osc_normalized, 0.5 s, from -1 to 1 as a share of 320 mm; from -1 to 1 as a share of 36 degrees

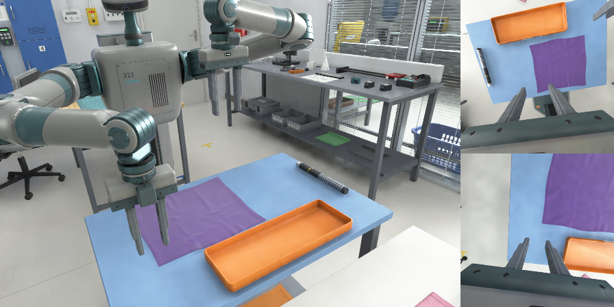R 737 -183 112, 0 0 -100, -1 100 0, 43. L 520 125 299, 0 0 -100, 0 -100 0, 60. Base. Camera 1284 -268 562, -80 42 -43, 48 88 -5

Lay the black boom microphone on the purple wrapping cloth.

[-0.001, 0.003, -0.100, 0.002, 0.006, 0.001, 0.53, 0.073, 0.302, -0.228, 0.000, -0.002, 0.006, 0.07, 0.000, 0.000, 0.000]
